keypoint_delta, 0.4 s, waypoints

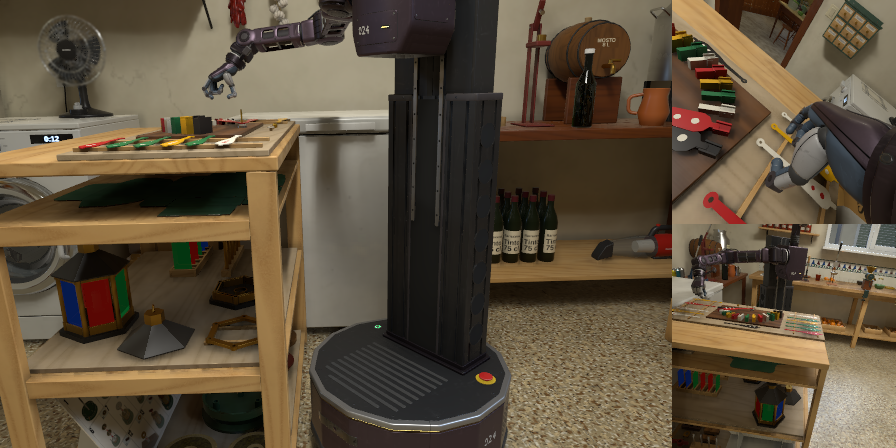R -356 25 1544, 3 98 -18, -98 0 -19, 24, tips 13 14 91, 13 65 92, 5 36 62, -8 34 55, -18 33 50. Base. Camera 944, -1 27 96, 100 2 0

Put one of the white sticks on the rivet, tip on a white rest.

R477538582490500492497500507t500500500i500500500m500500499r500500500l500500499 B500500500
